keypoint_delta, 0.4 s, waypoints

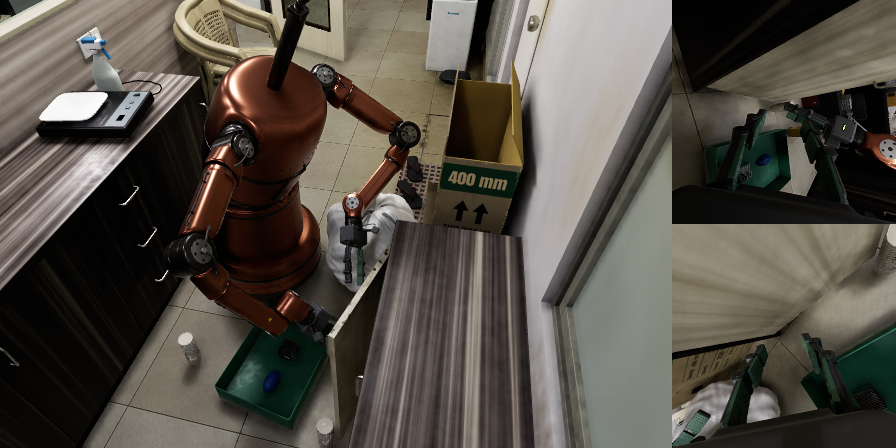R -30 1356 828, 55 84 7, -66 47 -59, 61. L 23 1261 1007, -1 51 -86, -57 -71 -42, 61. Camera 1655, -2 70 71, 100 3 0

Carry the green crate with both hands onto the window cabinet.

R378569482471536460474488434 L418557500531578531536537570
